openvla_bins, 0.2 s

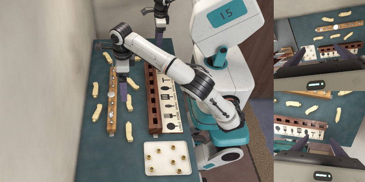R 115 -265 1376, 0 67 75, -3 -75 66, 94. L -53 -21 1038, 0 66 75, -3 -75 66, 128. Base. Camera 1106, 0 -66 -75

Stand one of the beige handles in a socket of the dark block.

128 107 162 128 127 127 125 128 128 128 128 128 128 255 128 128 128
